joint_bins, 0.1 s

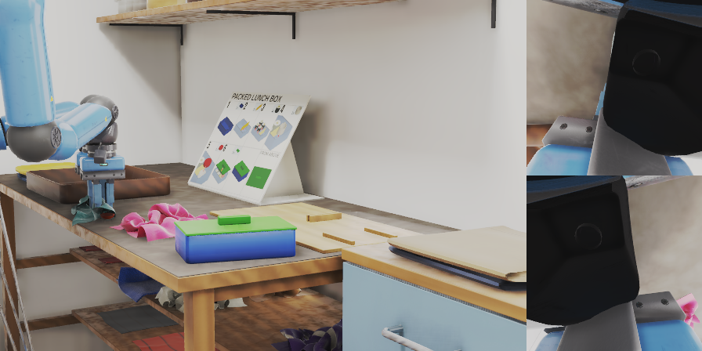R joints -44 2 100 0 -102 -31, 345 37 15, 0 0 -100, 97 -26 0, 15. L joints -13 -8 110 0 -102 -92, 375 148 14, 0 0 -100, -97 25 0, 12. Torso joints 687. Base. Camera -421 -1776 344, 55 83 -13, 83 -55 -1

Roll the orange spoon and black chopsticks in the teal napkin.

128 128 129 128 127 128 28 128 128 129 128 127 128 24 128 128 128 128
